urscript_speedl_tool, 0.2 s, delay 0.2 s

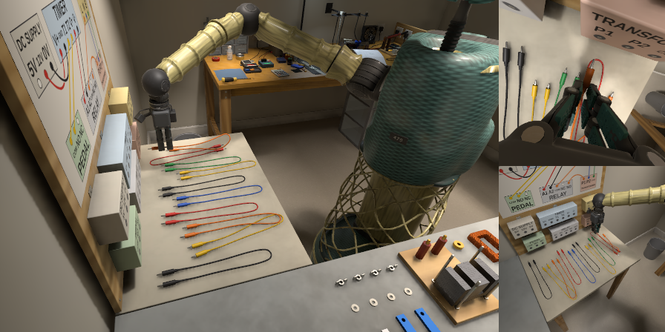R -290 588 892, -2 100 -1, -29 0 96, 10. Base. Camera 676, 2 61 80, 100 -3 0

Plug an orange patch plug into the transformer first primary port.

speedl(in_tool([0.000, 0.003, 0.003, -0.01, 0.01, 0.00]), a=5)
rq_move(255)
set_base([0.000, 0.000, 0.00])
